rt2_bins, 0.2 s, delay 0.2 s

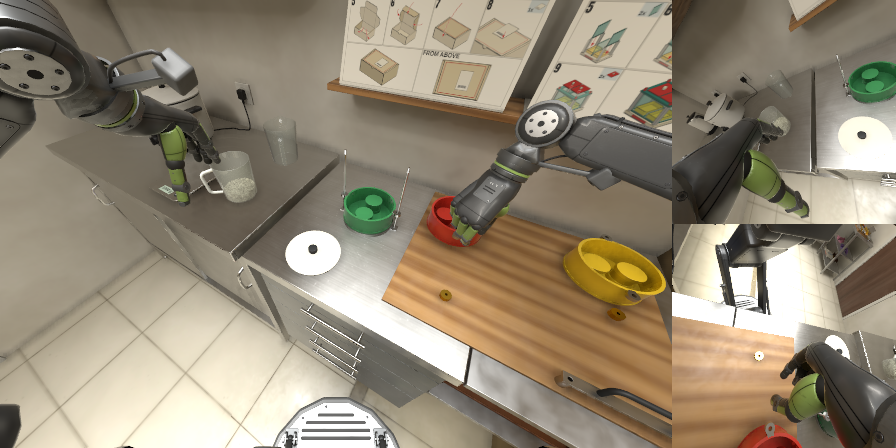R 437 -301 164, 13 -24 -96, -48 84 -27, 15, tips 15 26 124, 15 68 125, 6 44 74, -10 41 66, -21 40 59. L 444 219 314, -1 1 -100, -100 0 1, 96, tips 15 12 123, 21 -106 124, 4 -106 125, -13 -107 122, -28 -104 102. Base. Head 0 46. Camera 117 -12 540, 69 1 -73, 0 -100 -1

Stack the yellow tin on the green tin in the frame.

0 124 128 130 128 127 128 217 128 128 128 128 128 128 128 128 128 128 128 128 128 128 128 124 128 130 128 127 128 0 128 128 128 128 128 128 128 128 128 128 128 128 128 128 128 111 101 128 128 128
